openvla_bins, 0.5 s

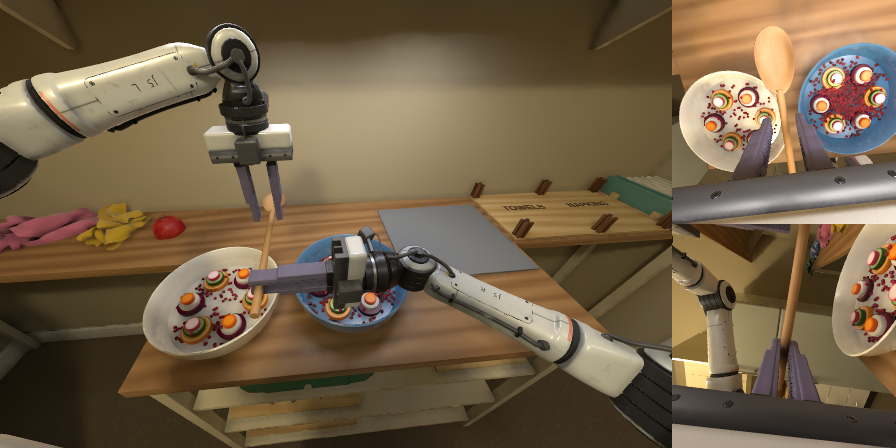R -123 92 355, -99 6 -12, -2 79 61, 11. L -140 -22 459, 0 79 61, 99 -8 10, 34. Base. Head 15 38. Camera 1338, 0 -79 -61

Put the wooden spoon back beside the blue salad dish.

128 128 128 128 128 128 0 128 140 137 128 128 128 0 128 128 128 128 128
